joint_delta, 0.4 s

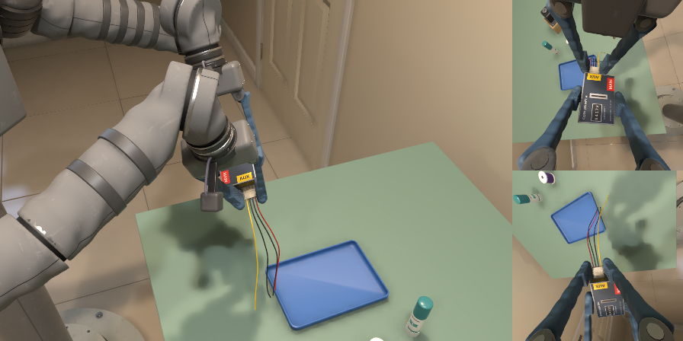R joints 83 3 -73 81 106 -99 -17, 559 157 226, 17 34 -92, -82 -48 -32, 21. L joints 48 49 -31 128 107 -119 -150, 512 208 238, 44 -27 -85, -85 -44 -30, 59. Camera 793 -335 807, -30 66 -69, 91 42 1

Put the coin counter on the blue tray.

R504492497501500500510479 L501501500500501500501490
